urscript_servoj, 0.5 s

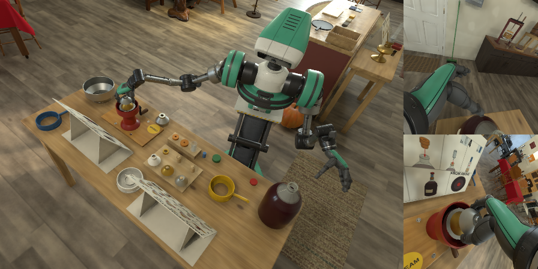R joints -2 49 49 89 12 -94 28, 265 -747 204, -19 -2 -98, 25 -97 -3, 60, tips 15 7 125, 24 84 125, 6 81 125, -10 41 62, -21 40 56. L joints 19 13 8 135 -14 -95 85, 498 353 340, 79 -14 -59, -17 -99 0, 96, tips 15 12 123, 21 -106 124, 4 -106 125, -13 -107 122, -28 -104 102. Torso joints 299. Base. Camera 1197 -58 1182, -65 -15 -74, -32 94 9
servoj([-0.0427, 0.8571, 0.8534, 1.5447, 0.2091, -1.6484, 0.4825]) # right
rq_move(96) # right
set_thumb([0.015, 0.007, 0.125]) # right
set_index([0.024, 0.084, 0.125]) # right
set_middle([0.006, 0.081, 0.125]) # right
set_ring([-0.010, 0.041, 0.062]) # right
set_little([-0.021, 0.040, 0.056]) # right
servoj([0.3265, 0.2310, 0.1431, 2.3599, -0.2378, -1.6520, 1.4886]) # left
rq_move(0) # left
set_thumb([0.015, 0.012, 0.123]) # left
set_index([0.021, -0.106, 0.124]) # left
set_middle([0.004, -0.106, 0.125]) # left
set_ring([-0.013, -0.107, 0.122]) # left
set_little([-0.028, -0.104, 0.102]) # left
set_torso([0.299])
set_base([0.000, 0.000, 0.0000])

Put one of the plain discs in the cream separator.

servoj([-0.0235, 0.8415, 0.8783, 1.5240, 0.2445, -1.6432, 0.4688]) # right
rq_move(135) # right
set_thumb([0.016, 0.010, 0.125]) # right
set_index([0.024, 0.082, 0.125]) # right
